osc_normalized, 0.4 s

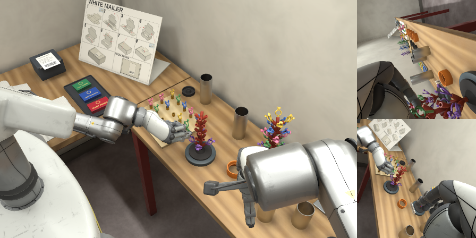R 388 -196 389, 0 0 -100, 71 70 0, 104, tips 9 -10 133, 25 112 135, 7 113 135, -11 113 131. L 550 181 146, 90 -14 -41, 16 99 0, 8, tips 16 -33 134, 17 -67 135, 7 -48 70, -11 -45 62. Base. Camera 69 -405 960, 43 56 -71, 77 -64 -3

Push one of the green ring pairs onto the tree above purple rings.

[-0.001, -0.003, 0.000, 0.000, 0.000, 0.000, -1.00, 0.000, 0.000, 0.000, 0.000, 0.000, 0.000, 0.000, 0.000, 0.000, 0.000, 0.000, 0.000, -0.009, -0.077, -0.086, -0.037, -0.209, 0.096, 1.00, 0.000, 0.000, 0.000, 0.000, 0.000, 0.000, 0.000, 0.000, 0.000, 0.000, 0.000, 0.000, 0.000, 0.000, 0.000]
